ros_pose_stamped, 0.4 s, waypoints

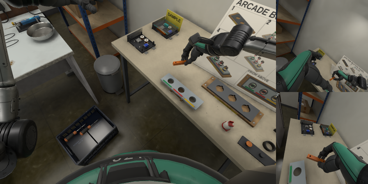R 480 -273 98, 4 18 -98, 100 -10 2, 8, tips 15 36 124, 24 57 126, 7 59 125, -10 42 56, -22 42 51. L 517 43 337, -20 -91 -36, -98 19 7, 96, tips 15 12 123, 21 -106 124, 4 -106 125, -13 -107 122, -28 -104 102. Base. Camera 106 -9 523, 50 -8 -86, -14 -99 1
right_pose: {position: {x: 0.4800, y: -0.2731, z: 0.0981}, orientation: {x: -0.737, y: -0.670, z: -0.073, w: 0.054}}
right_gripper: {position: 0.0075}
right_thumb: {thumb_x: 0.0147, thumb_y: 0.0357, thumb_z: 0.1242}
right_index: {index_x: 0.0239, index_y: 0.0569, index_z: 0.1256}
right_middle: {middle_x: 0.0066, middle_y: 0.0595, middle_z: 0.1253}
right_ring: {ring_x: -0.0099, ring_y: 0.0425, ring_z: 0.0559}
right_little: {little_x: -0.0218, little_y: 0.0421, little_z: 0.0507}
left_pose: {position: {x: 0.5172, y: 0.0429, z: 0.3370}, orientation: {x: 0.540, y: -0.624, z: 0.338, w: 0.453}}
left_gripper: {position: 0.0960}
left_thumb: {thumb_x: 0.0150, thumb_y: 0.0120, thumb_z: 0.1231}
left_index: {index_x: 0.0211, index_y: -0.1057, index_z: 0.1242}
left_middle: {middle_x: 0.0040, middle_y: -0.1062, middle_z: 0.1253}
left_ring: {ring_x: -0.0126, ring_y: -0.1069, ring_z: 0.1215}
left_little: {little_x: -0.0281, little_y: -0.1044, little_z: 0.1022}
base: {forward: 0.0000, left: 0.0000, turn_left: 0.000}

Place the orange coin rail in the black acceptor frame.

right_pose: {position: {x: 0.4800, y: -0.2738, z: 0.0982}, orientation: {x: -0.737, y: -0.670, z: -0.074, w: 0.054}}
right_gripper: {position: 0.0000}
right_thumb: {thumb_x: 0.0159, thumb_y: 0.0476, thumb_z: 0.1203}
right_index: {index_x: 0.0224, index_y: 0.0494, index_z: 0.1229}
right_middle: {middle_x: 0.0057, middle_y: 0.0552, middle_z: 0.1229}
right_ring: {ring_x: -0.0101, ring_y: 0.0428, ring_z: 0.0558}
right_little: {little_x: -0.0211, little_y: 0.0413, little_z: 0.0512}
left_pose: {position: {x: 0.5170, y: 0.0421, z: 0.3370}, orientation: {x: 0.540, y: -0.624, z: 0.338, w: 0.452}}
base: {forward: 0.0114, left: 0.0152, turn_left: 0.173}
